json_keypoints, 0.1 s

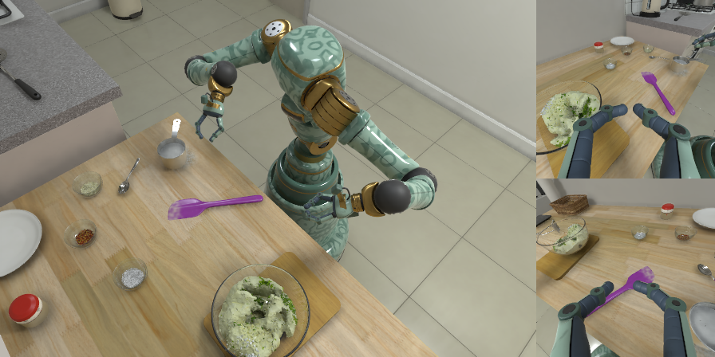R 378 73 192, 56 65 -51, 72 -69 -8, 18, tips 0 -17 95, 0 12 94. L 257 393 234, 79 -42 -44, -49 -87 -5, 5, tips 0 12 94, 0 -3 92. Camera 503 723 890, -25 -54 -80, -91 40 2
{"right": {"points": [309.9, -4.3, 253.5, 364.0, 86.4, 193.5, 391.3, 60.0, 190.3], "thumb": [0.0, -16.9, 95.2], "index": [0.0, 12.1, 94.5]}, "left": {"points": [161.9, 444.1, 286.2, 251.1, 382.6, 233.1, 263.3, 404.1, 234.4], "thumb": [0.0, 12.5, 93.8], "index": [0.0, -3.1, 91.6]}}

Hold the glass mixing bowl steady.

{"right": {"points": [293.1, 32.7, 228.9, 356.2, 118.9, 167.7, 388.9, 74.6, 163.9], "thumb": [0.0, -23.2, 96.5], "index": [0.0, 23.0, 96.6]}, "left": {"points": [190.4, 454.4, 265.3, 272.5, 386.7, 206.5, 293.5, 419.9, 210.8], "thumb": [0.0, 17.2, 96.4], "index": [0.0, -17.3, 96.9]}}
